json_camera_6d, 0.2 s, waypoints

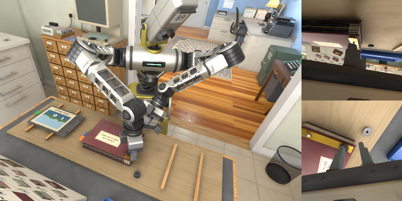R -69 197 636, -9 80 59, 26 59 -76, 35. L -39 129 741, -52 85 -5, 76 44 -48, 0. Base. Camera 626, 9 -80 -59
{"right": {"position": [-0.069, 0.197, 0.636], "rotation": [0.960, -0.087, 0.265, 0.264, 0.590, -0.763], "gripper": 0.035}, "left": {"position": [-0.039, 0.129, 0.741], "rotation": [0.385, 0.287, 0.877, 0.762, 0.438, -0.477], "gripper": 0.000}, "base": [0.000, 0.000, 0.000]}

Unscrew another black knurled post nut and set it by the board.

{"right": {"position": [-0.078, 0.187, 0.649], "rotation": [0.993, 0.119, -0.015, -0.082, 0.586, -0.806], "gripper": 0.035}, "left": {"position": [-0.039, 0.129, 0.741], "rotation": [0.383, 0.286, 0.878, 0.763, 0.438, -0.475], "gripper": 0.000}, "base": [0.000, 0.000, 0.000]}
